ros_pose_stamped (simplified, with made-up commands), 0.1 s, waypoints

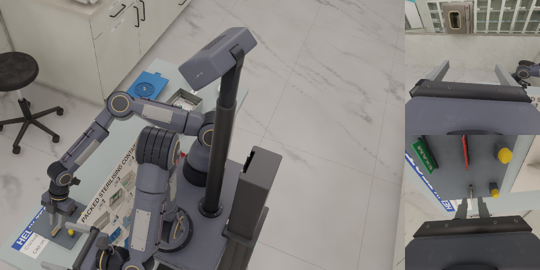R 475 247 61, 0 40 -92, -100 0 0, 24. L 249 416 418, 99 15 -7, 14 -98 -10, 110. Base. Camera -220 701 1421, 22 -61 -76, -91 -40 6
right_pose: {position: {x: 0.4749, y: 0.2472, z: 0.0614}, orientation: {x: -0.691, y: 0.694, z: 0.143, w: 0.143}}
right_gripper: {position: 0.0235}
left_pose: {position: {x: 0.2493, y: 0.4158, z: 0.4179}, orientation: {x: -0.732, y: -0.021, z: -0.676, w: 0.085}}
left_gripper: {position: 0.1100}
base: {forward: 0.0000, left: 0.0000, turn_left: 0.000}

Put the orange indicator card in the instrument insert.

right_pose: {position: {x: 0.4768, y: 0.2557, z: 0.0416}, orientation: {x: -0.691, y: 0.694, z: 0.143, w: 0.144}}
left_pose: {position: {x: 0.2493, y: 0.4154, z: 0.4181}, orientation: {x: -0.731, y: -0.020, z: -0.677, w: 0.085}}
base: {forward: -0.0005, left: -0.0007, turn_left: 0.000}
